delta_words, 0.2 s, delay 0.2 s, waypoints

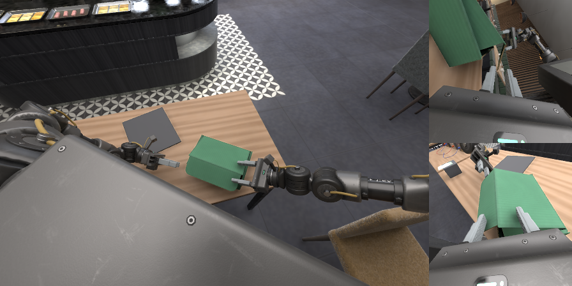R 91 606 246, -82 47 32, 35 -3 94, 66. L -162 630 288, 96 0 -27, -12 -88 -45, 22. Base. Head 26 58. Camera 749, 0 85 53, 100 0 0

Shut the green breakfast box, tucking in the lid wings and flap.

R right 0 L right 14 down 3 near 4 tipaway 2 cw 5 tipright 1 B500500499
